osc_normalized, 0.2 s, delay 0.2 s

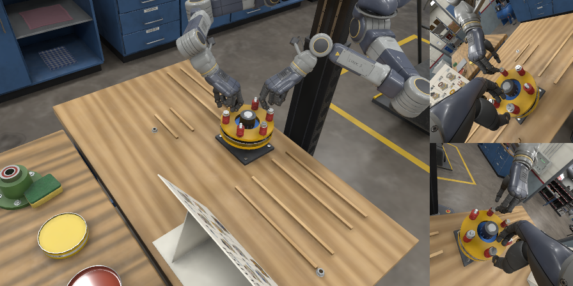R 535 0 182, -1 0 -100, -43 90 0, 30, tips 15 24 125, 24 69 126, 6 69 125, -10 41 66, -21 39 60. L 418 100 183, 0 0 -100, -87 49 0, 30, tips 15 -24 124, 24 -69 125, 6 -69 125, -10 -40 66, -22 -39 60. Base. Camera 1248 575 896, -54 -47 -70, -68 73 4

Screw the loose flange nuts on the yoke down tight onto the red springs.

[0.001, 0.000, 0.002, 0.001, 0.002, 0.124, 0.38, 0.000, 0.000, 0.000, 0.000, 0.000, 0.000, 0.000, 0.000, 0.000, 0.000, 0.000, 0.000, 0.000, 0.000, 0.000, 0.000, -0.001, 0.000, -0.002, 0.001, 0.100, 0.39, 0.000, 0.000, 0.000, 0.000, 0.000, 0.000, 0.000, 0.000, 0.000, 0.000, 0.000, 0.000, 0.000, 0.000, 0.000, 0.000, 0.000, 0.000]
